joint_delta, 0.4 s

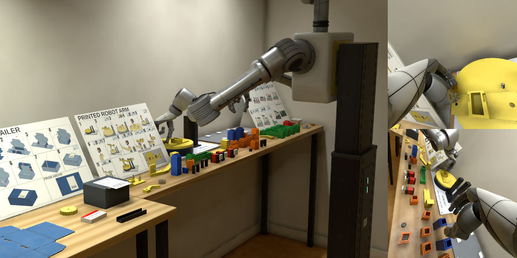R joints 30 51 -37 133 51 -74 20, 527 -157 192, 0 0 -100, 67 74 0, 43, tips 14 21 134, 26 80 135, 7 80 135, -11 43 71. L joints 41 41 -55 96 20 -81 83, 702 242 86, 0 -1 -100, -91 -42 1, 18, tips 16 -34 134, 26 -69 135, 6 -68 135, -11 -44 64. Torso joints 803. Base. Camera -759 2057 604, 57 -80 -20, -82 -58 0

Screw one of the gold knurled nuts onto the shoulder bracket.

R501500500501501499501501t500500500i500500500m500501500r500500500 L544338571326458204814486t500496499i499503499m500502499r500499498 T499 B500500500
